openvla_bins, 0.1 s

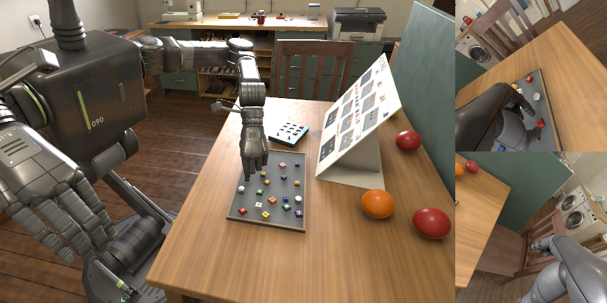R -198 88 349, 4 80 60, 87 27 -42, 96, tips 15 -12 123, 21 106 124, 4 106 125, -13 107 122, -28 104 102. L 58 58 785, 3 80 60, 2 -60 80, 10, tips 15 -29 124, 15 -64 126, 6 -44 74, -9 -41 66, -22 -39 59. Camera 560, -4 -80 -60

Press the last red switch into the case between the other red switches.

128 128 128 128 128 128 255 128 128 128 128 128 128 128 128 128 128 128 128 128 128 128 128 129 128 128 128 128 28 128 128 128 128 128 128 128 128 128 128 128 128 128 128 128
